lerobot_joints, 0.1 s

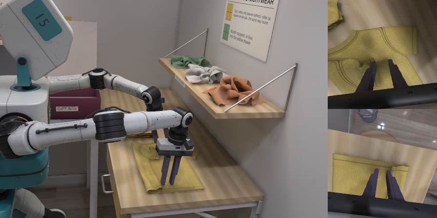R joints 111 28 -120 65 -62 86 -60, 558 -238 828, -10 0 -100, -100 1 10, 22. L joints 99 3 -96 60 -94 80 -60, 618 -4 836, 30 -1 -95, 84 -46 27, 36. Torso joints 208. Base. Camera 186 -1178 1504, 31 88 -36, 95 -30 9
{"right_j1.pos": 111.2, "right_j2.pos": 27.9, "right_j3.pos": -120.4, "right_j4.pos": 65.0, "right_j5.pos": -61.7, "right_j6.pos": 85.8, "right_j7.pos": -59.6, "right_grip.pos": 17, "left_j1.pos": 98.9, "left_j2.pos": 3.2, "left_j3.pos": -95.6, "left_j4.pos": 59.9, "left_j5.pos": -94.2, "left_j6.pos": 79.7, "left_j7.pos": -60.1, "left_grip.pos": 28, "t1.pos": 208.0, "forward.pos": 0.0, "left.pos": 0.0, "turn_left.pos": 0.0}

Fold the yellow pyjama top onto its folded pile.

{"right_j1.pos": 114.8, "right_j2.pos": 31.4, "right_j3.pos": -120.0, "right_j4.pos": 72.3, "right_j5.pos": -64.8, "right_j6.pos": 82.4, "right_j7.pos": -59.8, "right_grip.pos": 25, "left_j1.pos": 100.8, "left_j2.pos": 5.3, "left_j3.pos": -95.9, "left_j4.pos": 65.0, "left_j5.pos": -95.8, "left_j6.pos": 79.2, "left_j7.pos": -59.0, "left_grip.pos": 30, "t1.pos": 208.1, "forward.pos": 0.0, "left.pos": 0.0, "turn_left.pos": 0.0}
